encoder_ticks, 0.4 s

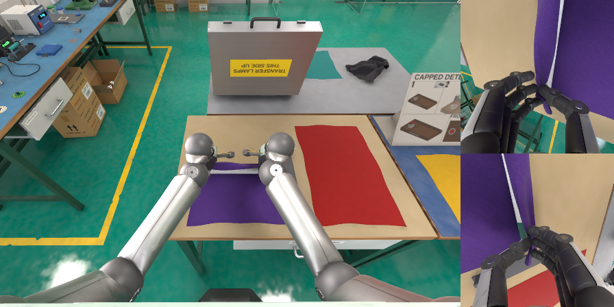R joints 15 2 -25 97 43 -85 -16, 604 -139 868, 43 -1 -90, 90 -2 43, 0, tips 0 -19 143, 23 -6 144, 0 -2 145, -23 -6 143. L joints 16 3 -31 96 23 -87 7, 600 80 867, 42 -1 -91, -91 3 -42, 0, tips 0 12 141, 23 -14 145, 0 -6 145, -23 7 143. Torso joints 803. Base. Head 0 52. Camera 128 -1 1523, 62 0 -78, 0 -100 0
2214,2071,1760,3154,2540,1079,1861,0,0,-19,143,23,-6,144,0,-2,145,-23,-6,143,2233,2083,1697,3142,2308,1062,2124,0,0,12,141,23,-14,145,0,-6,145,-23,7,143,803,0,0,2048,2046,2635

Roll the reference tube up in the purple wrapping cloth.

2030,2017,1809,3245,2483,1336,1834,0,0,-15,141,23,-6,143,0,-6,143,-23,-7,143,2139,2197,1569,3226,2389,1250,2196,0,0,10,140,23,-13,145,0,-3,144,-23,7,143,803,0,0,2048,2046,2635
